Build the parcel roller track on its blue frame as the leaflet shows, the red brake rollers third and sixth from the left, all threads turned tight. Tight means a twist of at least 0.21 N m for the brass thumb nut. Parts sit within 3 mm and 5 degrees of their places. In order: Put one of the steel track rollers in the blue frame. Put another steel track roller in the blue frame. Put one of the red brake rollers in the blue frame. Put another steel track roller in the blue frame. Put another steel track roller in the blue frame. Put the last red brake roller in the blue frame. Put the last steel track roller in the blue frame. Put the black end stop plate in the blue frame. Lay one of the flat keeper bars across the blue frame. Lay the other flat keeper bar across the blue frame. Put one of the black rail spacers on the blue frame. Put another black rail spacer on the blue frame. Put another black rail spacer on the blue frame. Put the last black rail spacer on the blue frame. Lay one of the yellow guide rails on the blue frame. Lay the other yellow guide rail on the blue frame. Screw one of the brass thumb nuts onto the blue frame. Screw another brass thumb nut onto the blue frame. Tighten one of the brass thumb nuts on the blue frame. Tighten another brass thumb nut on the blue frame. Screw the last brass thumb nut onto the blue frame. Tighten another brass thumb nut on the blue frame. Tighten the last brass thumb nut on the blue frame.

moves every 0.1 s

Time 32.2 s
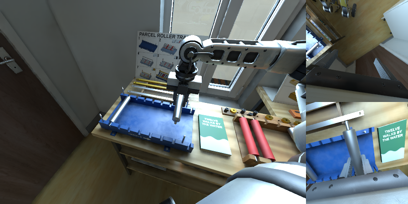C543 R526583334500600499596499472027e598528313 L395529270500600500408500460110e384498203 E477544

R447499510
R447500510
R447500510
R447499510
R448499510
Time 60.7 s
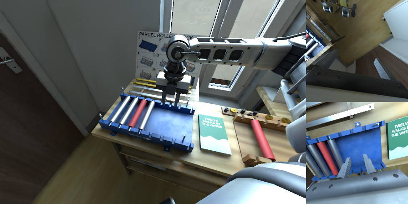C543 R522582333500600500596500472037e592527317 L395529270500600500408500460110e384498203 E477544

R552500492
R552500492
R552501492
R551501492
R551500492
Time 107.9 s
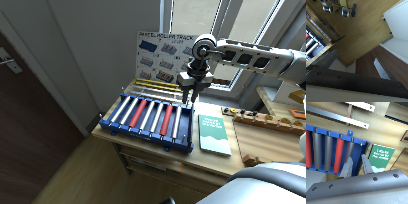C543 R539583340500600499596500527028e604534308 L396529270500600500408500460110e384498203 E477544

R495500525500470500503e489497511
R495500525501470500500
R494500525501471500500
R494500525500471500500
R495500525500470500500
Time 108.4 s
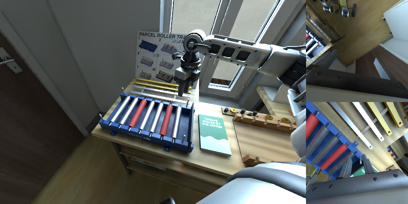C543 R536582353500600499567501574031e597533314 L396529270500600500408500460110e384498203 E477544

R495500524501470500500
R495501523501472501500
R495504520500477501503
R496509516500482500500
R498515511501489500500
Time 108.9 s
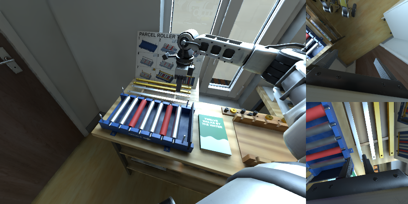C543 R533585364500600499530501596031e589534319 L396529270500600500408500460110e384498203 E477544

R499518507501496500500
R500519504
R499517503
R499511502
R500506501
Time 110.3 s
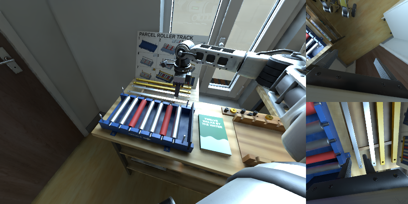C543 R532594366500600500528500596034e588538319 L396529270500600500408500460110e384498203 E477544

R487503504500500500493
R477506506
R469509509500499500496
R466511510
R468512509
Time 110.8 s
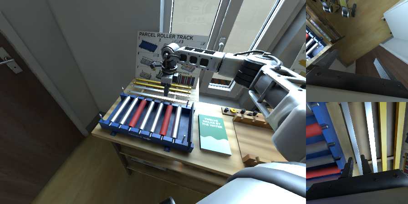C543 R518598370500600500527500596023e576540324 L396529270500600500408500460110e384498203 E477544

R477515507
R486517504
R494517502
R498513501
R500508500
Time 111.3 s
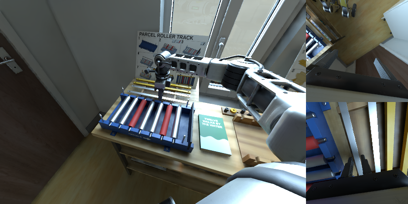C543 R512606372500600500527500596023e567543326 L396529270500600500408500460110e384498203 E477544

R500504500
R500502500
hold
hold
R500500500500500500476
hold
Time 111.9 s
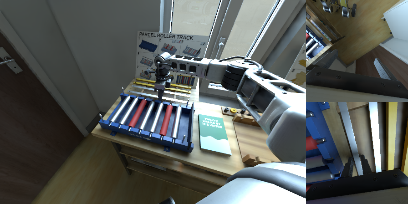C543 R512607372500600500527500596018e567544326 L396529270500600500408500460110e384498203 E477544

hold
hold
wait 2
R500495500
R500490500
R499479499
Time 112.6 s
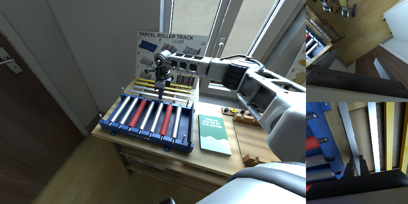C543 R512604372500600500527500596015e568543326 L396529270500600500408500460110e384498203 E477544

R499469498
R499460497
R498456494
R496459488
R494468482500499500500
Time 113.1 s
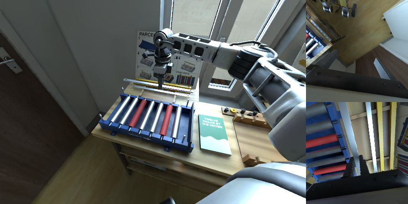C543 R511583367500600500527500596015e570535326 L396529270500600500408500460110e384498203 E477544

R492483477e504491500
R491497475499498500500e505495499
R493507480e503503499
R496511488e502507499
R498510494500500500500e502505499
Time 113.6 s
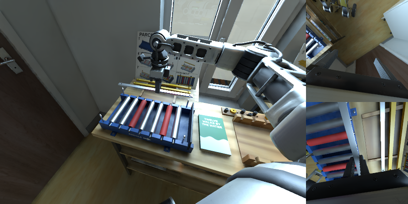C543 R507584357500600500525500597015e572534326 L396530270500600500408500460110e384498203 E477544

R499506497e500503500
Re500501500
R500501500
R500501500
hold
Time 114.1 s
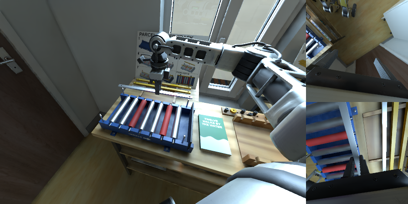C543 R507585357500600500525500597015e572535326 L396529270500600500408500460110e384498203 E477544

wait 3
R500500500500502500500
R500501500500503500500
R500503500
R500504500
R500505500
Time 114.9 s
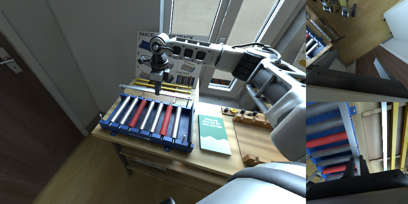C543 R507586357500600500528500596015e572536326 L396529270500600500408500460110e384498203 E477544

R500506500
R500508500
R500509500
R500508500
R500507500
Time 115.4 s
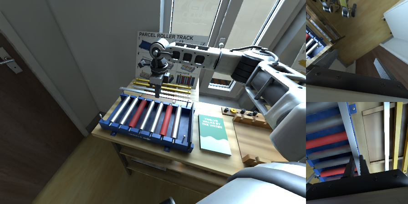C543 R507591357500600500528500596015e572537325 L396529270500600500408500460110e384498203 E477544

R500505500
hold
hold
R500500500
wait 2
R500503500
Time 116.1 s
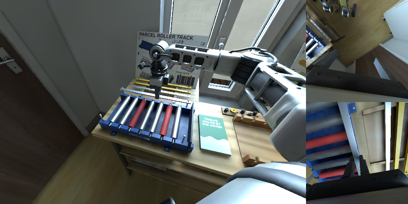C543 R507592357500600500527500596015e572538325 L396529270500600500408500460110e384498203 E477544

R500506500
R500510500
R500513500
R500513500
R499511500
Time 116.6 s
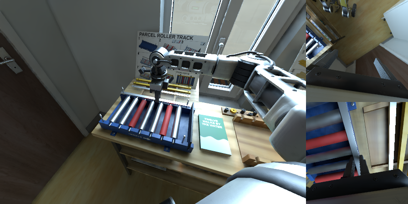C543 R507598357500600500527500596015e572540325 L396529270500600500408500460110e384498203 E477544

R499507500
R500504500
hold
R500501500500500500513
hold
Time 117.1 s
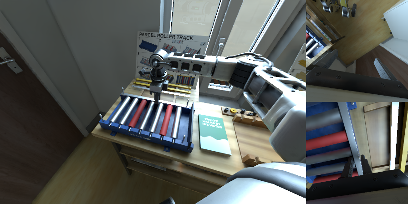C543 R507600357500600500527500596028e572541325 L396529270500600500408500460110e384498203 E477544

hold
hold
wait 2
R500495500
R501489500
R502480501
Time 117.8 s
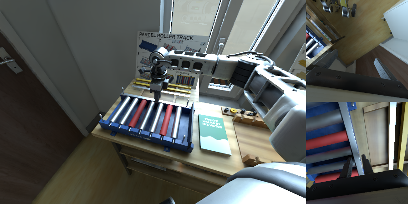C543 R507597357500600500527500596028e572540325 L396529270500600500408500460110e384498203 E477544

R503472502
R510469506
R519471512500500500503
R529480519
R537491525
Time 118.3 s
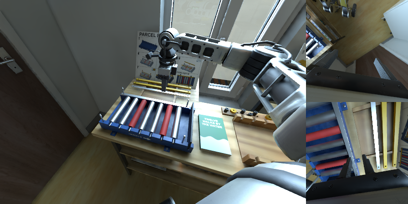C543 R518583364500600500527500596031e577534324 L396529270500600500408500460110e384498203 E477544

R542498528
R542500528
R537503525
R531507520500500500503
R520513513
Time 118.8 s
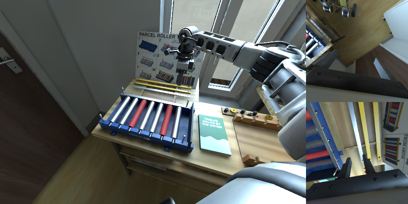C543 R537585377499600499528501596034e583534322 L396529270500600500408500460110e384498203 E477544

R511518507
R505519504501500499500
R503517502
R501511501
R501506501
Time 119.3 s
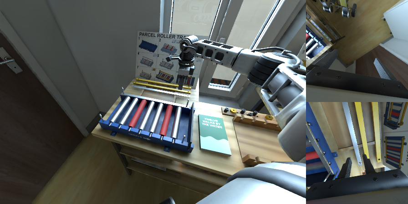C543 R539593379500600500527500596034e583537322 L396529270500600500408500460110e384498203 E477544

R500503500
hold
R500501500
hold
hold
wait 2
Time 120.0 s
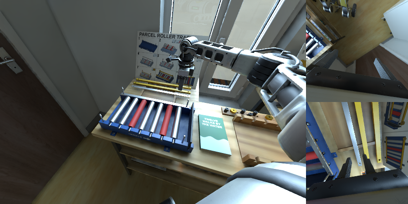C543 R539594379500600500527500596034e583538322 L396529270500600500408500460110e384498203 E477544

R495501501
R489502503500500500495
R481505506
R473507508500500500493
R467508510
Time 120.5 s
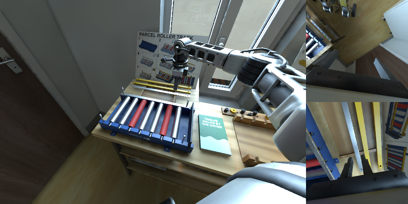C543 R531596381500600500527500596025e576539324 L396529270500600500408500460110e384498203 E477544

R465509510
R469510509
R476511507
R486511504
R493511502501500500497
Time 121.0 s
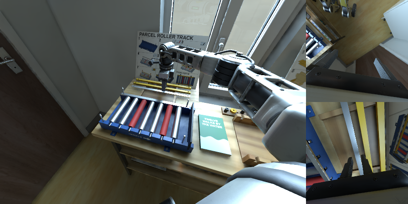C543 R517601385500600500528500596025e560541327 L396529270500600500408500460110e384498203 E477544

R498511501
R500511500
R500509500
R500507501
R500505500
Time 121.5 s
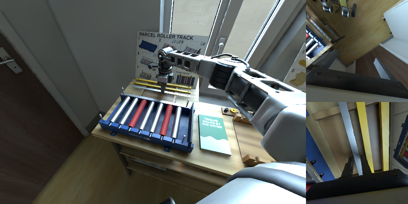C543 R516607386500600500528500596022e558543327 L396529270500600500408500460110e384498203 E477544

hold
R500501500
hold
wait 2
R500500500500500500493
hold
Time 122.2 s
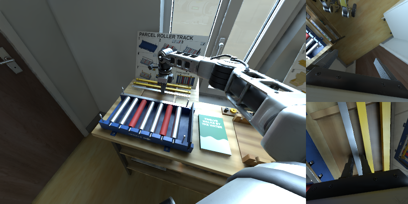C543 R516607386500600500528500596016e558544327 L396529270500600500408500460110e384498203 E477544

hold
R500500500500500500497
hold
R500500500500500500496
R500500500500500500490
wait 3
R500495500
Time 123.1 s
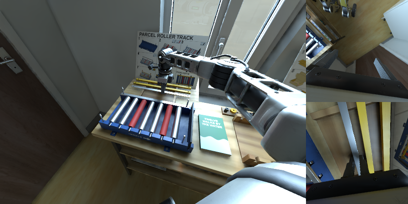C543 R516607386500600500528500596015e558544327 L396529270500600500408500460110e384498203 E477544

R500489500
R499477499
R499465497
R499456496
R498453493
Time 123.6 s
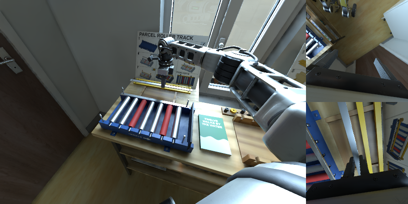C543 R516593384500600501528499596015e561537328 L396529270500600500408500460110e384498203 E477544

R495460484
R492471474499499500500e516485498
R489484464e518492497
R486494455
R484499451
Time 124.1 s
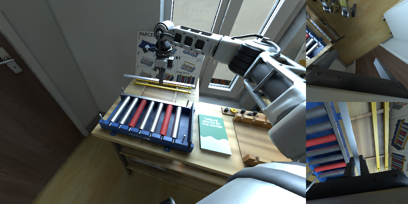C543 R511579368500600501527499596015e570531326 L396529270500600500408500460110e384498203 E477544

R484500450
R484501449
R484501449499499501500
R484500449
R484500449
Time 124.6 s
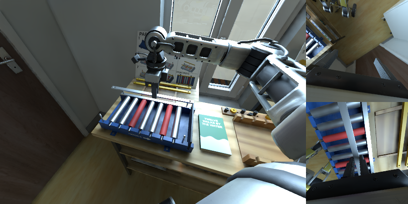C543 R503579341500600501526500597015e573533325 L396529270500600500408500460110e384498203 E477544

R484501449
R484501450
R485503455
R487506462499499500500
R491510474
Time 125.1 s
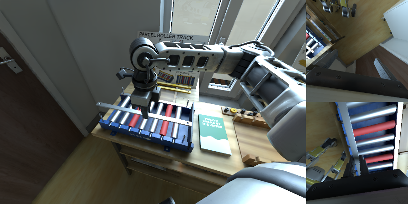C543 R495580315500600500525500597015e566534327 L396529270500600500408500460110e384498203 E477544

R495511484
R498509492500500500500
R499506497
hold
hold
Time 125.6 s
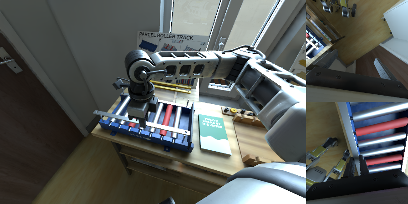C543 R494585311500600500525500597015e564537327 L396529270500600500408500460110e384498203 E477544

R500500500
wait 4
R500501500500501500500
R500501500500503500500
R500502500
R499504500
R500506500
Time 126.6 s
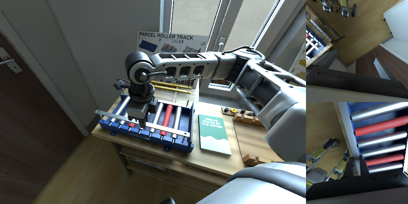C543 R494586311500600500528500596015e564537327 L396529270500600500408500460110e384498203 E477544

R500507500
R500508500
R500509500
R500508500
R500506500
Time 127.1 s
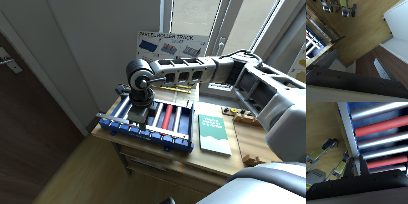C543 R494590311500600500528500596015e564539327 L396529270500600500408500460110e384498203 E477544

R500504500
R500503500
hold
hold
hold
R500499500
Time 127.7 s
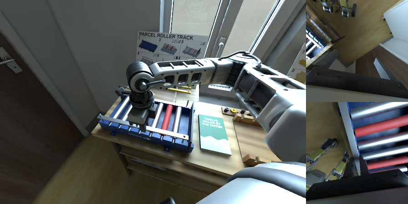C543 R494591311500600500528500596015e564540327 L396529270500600500408500460110e384498203 E477544

R500497500
R500494501
R500493501
R500495500e500493501
Re499496500
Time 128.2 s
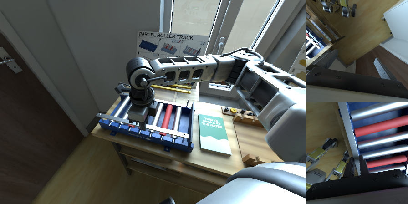C543 R494589311500600500528500596015e565538327 L396529270500600500408500460110e384498203 E477544

R500501500
R500503500
R500505500
R500505500
R500504500
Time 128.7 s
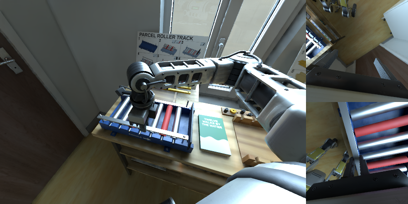C543 R494592311500600500528500596015e565540327 L396530270500600500408500460110e384498203 E477544

R500502500
R500501500
hold
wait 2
R500502500
R500506500
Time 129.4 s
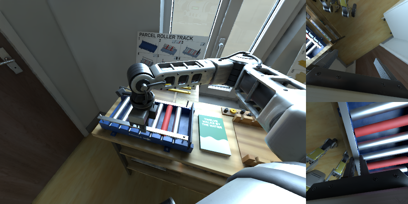C543 R494593311500600500528500596015e565540327 L396530270500600500408500460110e384498203 E477544

R500510500
R499513500
R500514500
R500512500
R500507500
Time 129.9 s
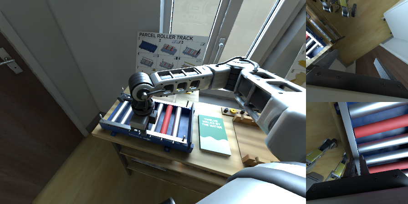C543 R494599311500600500528500596015e565544326 L396530270500600500408500460110e384498203 E477544

R500503500
hold
R500501500500500499513
R500501500
hold
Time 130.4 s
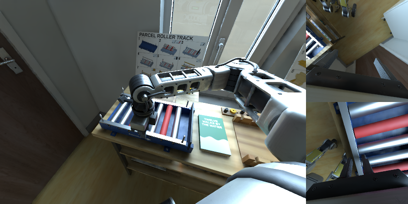C543 R494600311499600500528500596028e565544326 L396530270500600500408500460110e384498203 E477544

hold
hold
hold
R500496500
R500490500
R501481501
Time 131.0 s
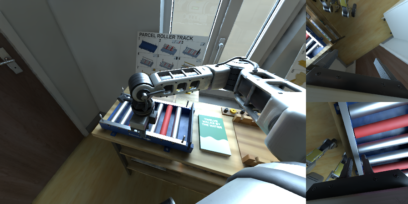C543 R494598311500600500528500596028e565543326 L396530270500600500408500460110e384498203 E477544

R504474501
R511470503
R519471506
R530479510
R539489514
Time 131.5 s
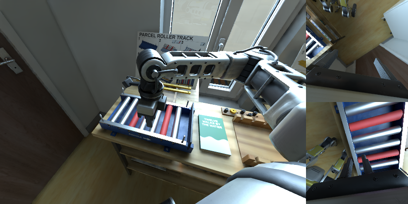C543 R503584314500600500528500596028e574536325 L396530270500600500408500460110e384498203 E477544

R545496515
R547500515
R548501516
R548500516
R548500516
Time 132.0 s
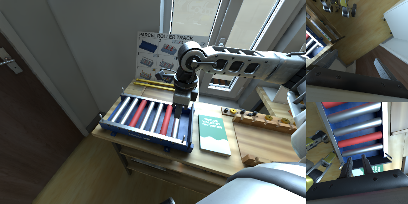C543 R528583323500600500528500596028e600534312 L396530270500600500408500460110e384498203 E477544

R548500516
R548500516
R548500516
R548500516
R548500517
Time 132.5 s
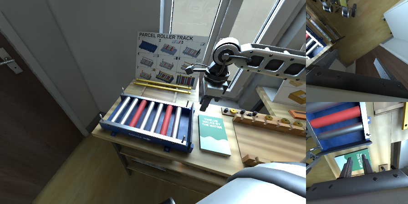C543 R555583332500600500528500596028e616531294 L396530270500600500408500460110e384498203 E477544

R547500517
R548500516
R548500516e510499480
R547500516e508500484
R545501515e506500488
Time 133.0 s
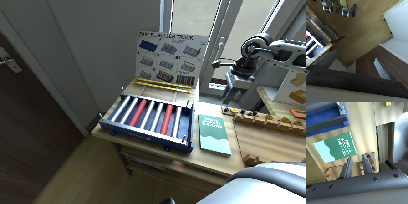C543 R581582341500600500528500596028e622529282 L396529270500600500408500460110e384498203 E477544

R542503514e504499492
R533508511e502500496
R522512508
R512516504
R506519502
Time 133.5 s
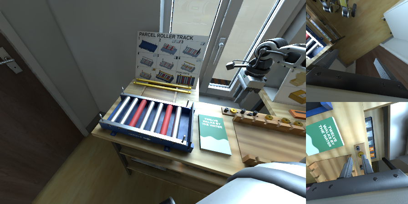C543 R597588347500600500528500596028e623529280 L396529270500600500408500460110e384498203 E477544

R503519501
R502517501
R501511501
R501506500
R500503500
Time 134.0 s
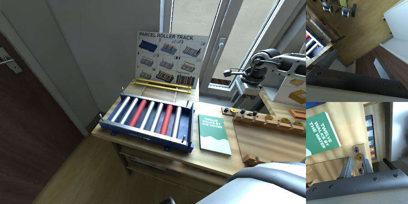C543 R598595347500600500528500596028e623529280 L396529270500600500408500460110e384498203 E477544

hold
hold
R500500500
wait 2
R499502500
R497506501500500500497
R495510502
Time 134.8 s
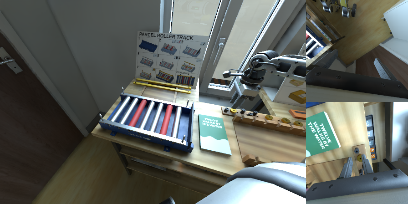C543 R597597347500600500528500596026e622529281 L396529270500600500408500460110e384498203 E477544

R494513503
R494516502
R495516502
R498513501
R500511500
